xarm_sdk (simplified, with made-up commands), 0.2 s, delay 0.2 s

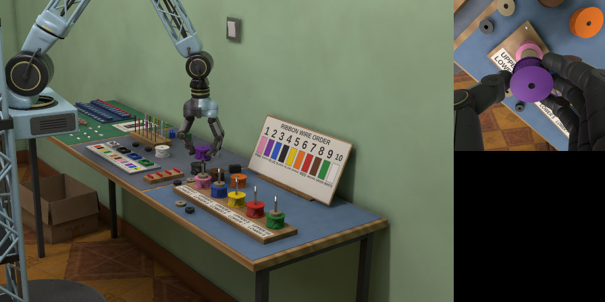R 540 -258 152, 2 -1 -100, 84 -54 3, 47, tips 0 -33 176, 30 25 177, 0 36 179, -30 26 177. Base. Camera -384 -2140 821, 45 84 -31, 88 -47 1
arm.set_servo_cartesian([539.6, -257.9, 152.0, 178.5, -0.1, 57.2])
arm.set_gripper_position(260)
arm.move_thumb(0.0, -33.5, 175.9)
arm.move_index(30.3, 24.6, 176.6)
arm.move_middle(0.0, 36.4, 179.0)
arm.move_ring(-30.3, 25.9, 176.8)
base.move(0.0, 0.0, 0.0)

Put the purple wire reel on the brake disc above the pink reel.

arm.set_servo_cartesian([540.0, -256.0, 136.7, 178.4, -0.1, 57.2])
arm.set_gripper_position(178)
arm.move_thumb(0.0, -25.2, 173.8)
arm.move_index(30.3, 25.3, 176.7)
arm.move_middle(0.0, 22.7, 176.2)
arm.move_ring(-30.3, 26.2, 176.6)
